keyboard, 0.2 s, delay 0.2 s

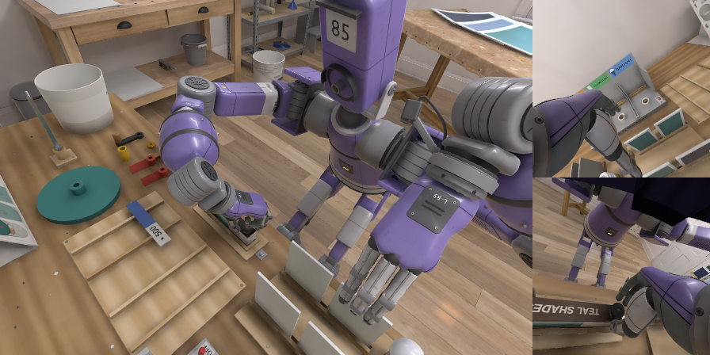R -7 565 401, 1 100 0, 94 -1 33, 34, tips 15 22 124, 24 72 125, 6 71 126, -10 40 61. L 163 333 180, 0 100 0, 69 0 72, 96, tips 15 12 123, 21 -106 124, 4 -106 125, -13 -107 122. Base. Camera 632, 5 71 71, 100 -7 0

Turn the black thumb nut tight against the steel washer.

R> q23 x1
